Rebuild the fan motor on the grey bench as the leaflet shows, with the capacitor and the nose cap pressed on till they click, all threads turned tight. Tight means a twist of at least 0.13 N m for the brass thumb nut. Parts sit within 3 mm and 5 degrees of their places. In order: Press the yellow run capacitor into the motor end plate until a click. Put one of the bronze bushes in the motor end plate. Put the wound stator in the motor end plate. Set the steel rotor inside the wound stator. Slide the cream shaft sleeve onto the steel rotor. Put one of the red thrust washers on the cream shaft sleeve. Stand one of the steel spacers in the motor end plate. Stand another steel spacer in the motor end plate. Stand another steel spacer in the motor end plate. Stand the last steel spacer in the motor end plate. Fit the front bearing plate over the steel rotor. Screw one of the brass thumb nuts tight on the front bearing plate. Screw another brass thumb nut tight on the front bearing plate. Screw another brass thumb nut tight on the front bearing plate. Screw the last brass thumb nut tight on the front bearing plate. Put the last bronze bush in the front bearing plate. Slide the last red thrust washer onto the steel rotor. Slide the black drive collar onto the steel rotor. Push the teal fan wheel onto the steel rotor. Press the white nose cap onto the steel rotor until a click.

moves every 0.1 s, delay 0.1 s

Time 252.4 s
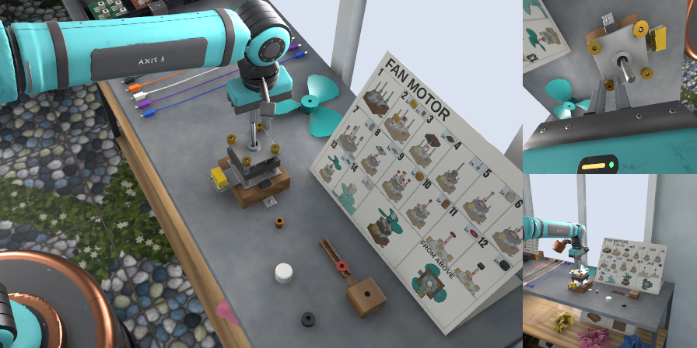C554 R496703424500600500404500471016

R499498500500574499500
R499498499500573499500
R499498499500573499500
R499498499500574499500
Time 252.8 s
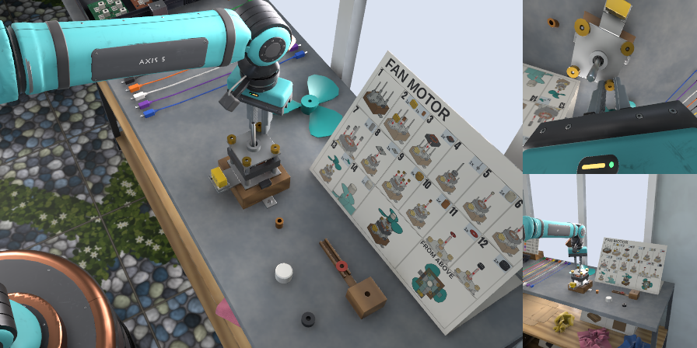C554 R496704425500600500414500551016

R499498499500574499500
R499498499500574499500
R500498499500574499500
R500498499500574499500
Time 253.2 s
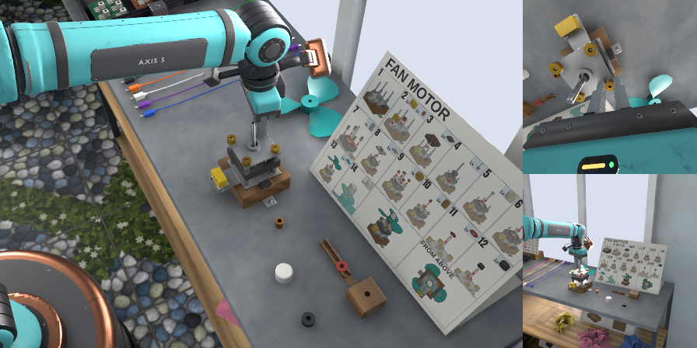C554 R496704425500600500481500598016

R500498499500574500500
R499498499500573500500
R499498499500573500500
R499498499500574500500
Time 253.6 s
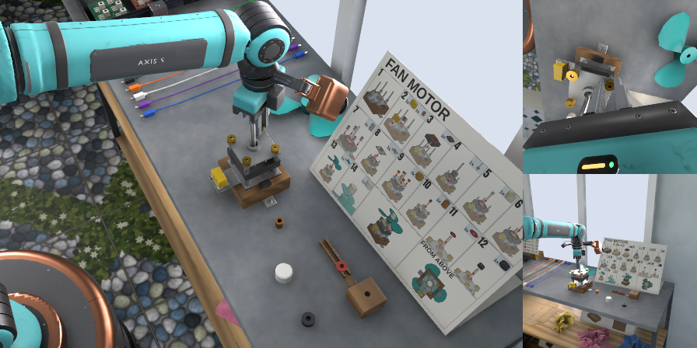C554 R496704425500600501560500580016

R499498499499574500500
R499498499500574500500
R499498499500574500500
R499498499500574500500
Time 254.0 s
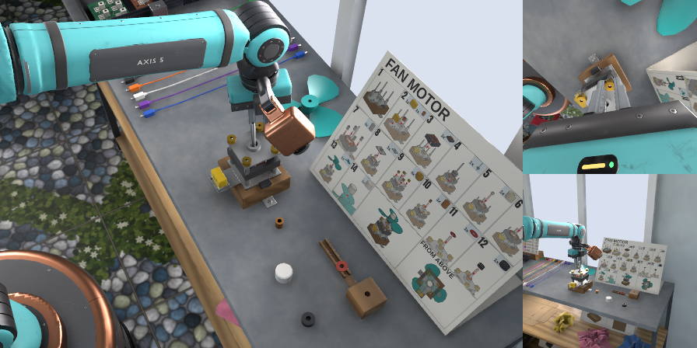C554 R496704425501600500600499509016

R499498499500574501500
R499498499500570501510
R499498499500550501509
R499498499500528501500
